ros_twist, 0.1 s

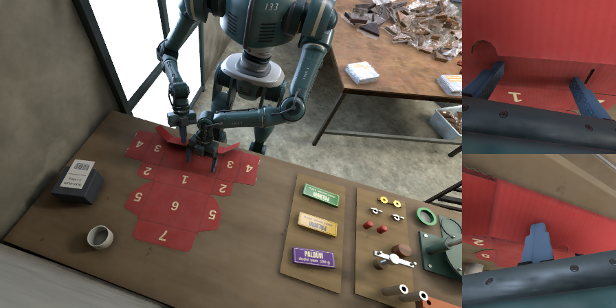R 410 -152 40, 42 20 -88, -66 74 -14, 0. L 481 -41 17, 31 -1 -95, 3 100 0, 100. Base. Camera 951 214 878, -54 -15 -83, -36 93 6

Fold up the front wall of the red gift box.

right_twist: {linear: {x: -0.020, y: -0.096, z: 0.215}, angular: {x: 0.28, y: 0.13, z: -0.31}}
right_gripper: {position: 0.040}
left_twist: {linear: {x: 0.000, y: 0.000, z: 0.000}, angular: {x: 0.00, y: 0.00, z: 0.00}}
left_gripper: {position: 0.100}
cmd_vel: {linear: {x: 0.003, y: 0.001}, angular: {z: 0.01}}
